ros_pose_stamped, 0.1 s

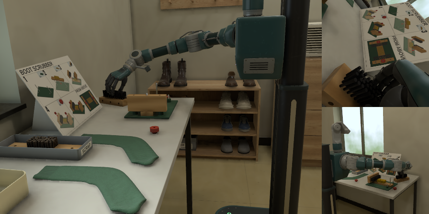R 710 -234 817, 35 12 -93, 34 91 25, 32, tips 15 22 125, 21 69 126, 4 69 126, -12 70 122, -28 73 109. Base. Camera 122 1235 1176, 22 -94 -27, -97 -22 -5
pose: {position: {x: 0.7098, y: -0.2337, z: 0.8174}, orientation: {x: 0.194, y: 0.963, z: 0.096, w: 0.163}}
gripper: {position: 0.0319}
thumb: {thumb_x: 0.0151, thumb_y: 0.0221, thumb_z: 0.1245}
index: {index_x: 0.0209, index_y: 0.0689, index_z: 0.1256}
middle: {middle_x: 0.0039, middle_y: 0.0692, middle_z: 0.1257}
ring: {ring_x: -0.0121, ring_y: 0.0702, ring_z: 0.1221}
little: {little_x: -0.0277, little_y: 0.0731, little_z: 0.1095}
base: {forward: 0.0000, left: 0.0000, turn_left: 0.000}

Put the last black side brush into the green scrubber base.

pose: {position: {x: 0.7099, y: -0.2342, z: 0.8171}, orientation: {x: 0.194, y: 0.963, z: 0.096, w: 0.163}}
gripper: {position: 0.0168}
thumb: {thumb_x: 0.0151, thumb_y: 0.0291, thumb_z: 0.1235}
index: {index_x: 0.0209, index_y: 0.0658, index_z: 0.1246}
middle: {middle_x: 0.0039, middle_y: 0.0672, middle_z: 0.1247}
ring: {ring_x: -0.0121, ring_y: 0.0682, ring_z: 0.1211}
little: {little_x: -0.0277, little_y: 0.0661, little_z: 0.1095}
